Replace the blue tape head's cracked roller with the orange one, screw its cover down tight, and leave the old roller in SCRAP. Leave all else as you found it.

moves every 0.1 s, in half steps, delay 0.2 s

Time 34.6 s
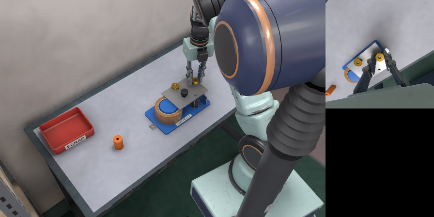C551 R530733470500600500595500531027e529604403

R500500500502392499500
R500500500502388499500e540490511
R500500500502390499500
R500500500500388500500
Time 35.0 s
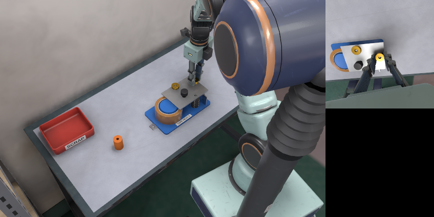C551 R530733470500600500555500583027e534603404

R500500500500390500500
R501500502502388499500
R501500502502388499500
R501500502500388500500
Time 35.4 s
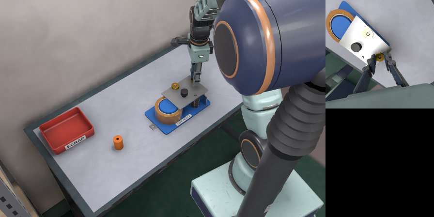C551 R530733470500600500475500597027e542602406

R501500502500388500500
R501500502502388499500
R501500502502390499500
R501500502500390500500e537504511
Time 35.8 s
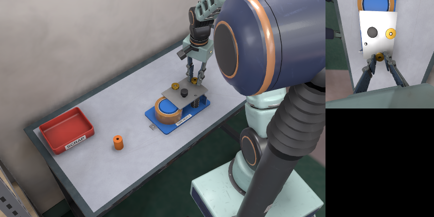C551 R530733470500600500410500544027e548601408

R501500502500388497500
R501502502500388497500
R501502502500390497500
R501502502500388497500
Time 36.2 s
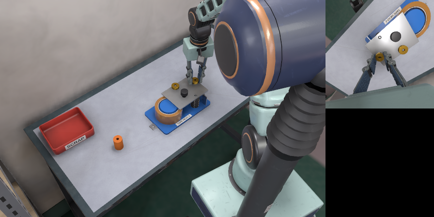C551 R530732470500600500404500472027e556602410

R501502502499392498500
R501502502499390498500e539510512
R501502502502388499500
R501502502500390500500
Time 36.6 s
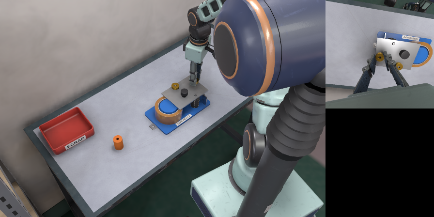C551 R530732470500600500467500406027e562603412

R501502502499388498500
R501504502499388498500
R503504500499388498500
R503504500499390498500
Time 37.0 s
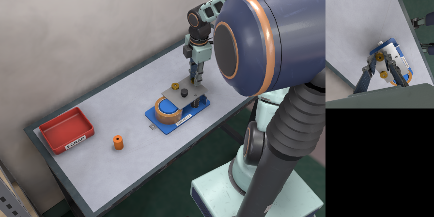C551 R530732470500600500549500413027e571605415

R503502500499390498500e540522517
R503502500499388498500
R503500500499388496500
R503500500499390496500
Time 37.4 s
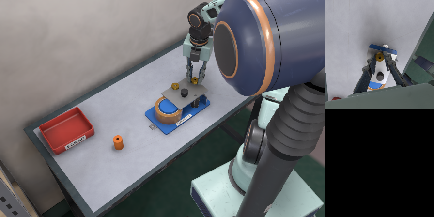C551 R529732470499600500598501478027e579609418

R503498500497390497500
R503498500499394498500e533528512
R503498500500434497500
hold
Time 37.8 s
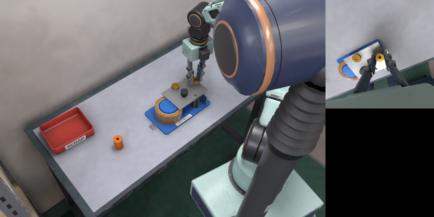C551 R529731470500600500581501558027e586615421

R503500500500498500500
hold
hold
R503482500
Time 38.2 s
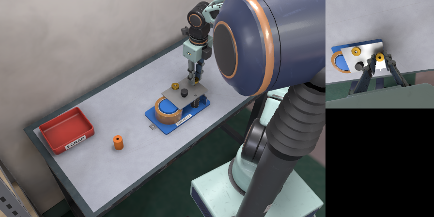C551 R529731470500600500569500573027e589617421

R504464502500508497500
R517456514502544499500
R527462530500584500500
R543476550498602501500e492490494
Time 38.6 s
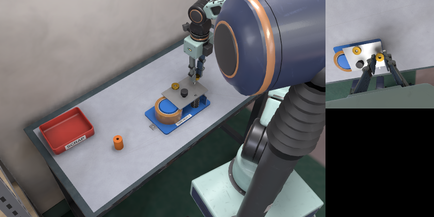C551 R530726471500600500573500568027e589615420

R551494559500602500500e495504507
R553510558503602500500
R546520553503604500500
R535536539503602500500
